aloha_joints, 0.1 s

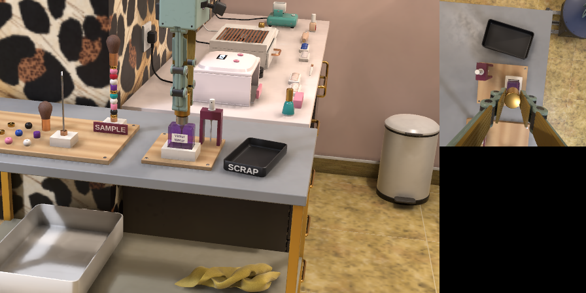R joints 46 52 78 0 50 -43, 678 -671 948, 0 -1 -100, 5 100 -1, 34. Torso joints 160. Camera 340 844 1424, 15 -92 -35, -98 -18 4
[0.802, 0.910, 1.354, -0.005, 0.874, -0.753, 0.19, 0.160]

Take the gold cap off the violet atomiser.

[0.806, 0.890, 1.332, -0.002, 0.924, -0.620, 0.00, 0.160]
